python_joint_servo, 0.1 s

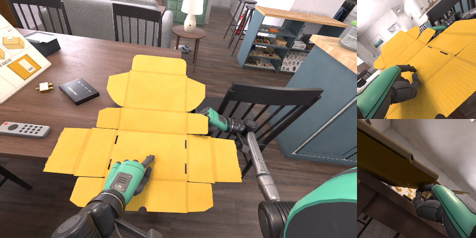R joints 21 20 25 72 112 -91 -93, 510 -297 739, 42 76 -50, 24 44 86, 0, tips 32 78 95, 26 106 123, 6 40 64, -10 38 59, -22 37 55. L joints 48 37 -80 132 -5 -63 58, 382 -69 739, 27 -23 -93, -74 57 -35, 0, tips 33 -77 96, 29 -114 120, 5 -40 64, -10 -38 58, -22 -38 54. Torso joints 151. Base. Head -26 33. Camera 185 -39 1191, 60 -37 -71, -43 -90 11
right.servo_j([0.362, 0.346, 0.443, 1.259, 1.947, -1.585, -1.625])
right.gripper.move(0.000)
right.move_thumb(0.032, 0.078, 0.095)
right.move_index(0.026, 0.106, 0.123)
right.move_middle(0.006, 0.040, 0.064)
right.move_ring(-0.010, 0.038, 0.059)
right.move_little(-0.022, 0.037, 0.055)
left.servo_j([0.844, 0.638, -1.389, 2.309, -0.095, -1.093, 1.009])
left.gripper.move(0.000)
left.move_thumb(0.033, -0.077, 0.096)
left.move_index(0.029, -0.114, 0.120)
left.move_middle(0.005, -0.040, 0.064)
left.move_ring(-0.010, -0.038, 0.058)
left.move_little(-0.022, -0.038, 0.054)
torso.move(0.151)
base.move(0.000, 0.000, 0.000)
head.move(-0.455, 0.577)

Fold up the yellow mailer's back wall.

right.servo_j([0.244, 0.390, 0.450, 1.532, 1.880, -1.526, -1.447])
right.move_thumb(0.032, 0.078, 0.094)
right.move_index(0.029, 0.112, 0.121)
right.move_little(-0.021, 0.037, 0.055)
left.servo_j([0.862, 0.610, -1.397, 2.270, -0.025, -1.135, 0.976])
left.move_thumb(0.033, -0.078, 0.095)
left.move_index(0.027, -0.086, 0.127)
left.move_ring(-0.010, -0.038, 0.059)
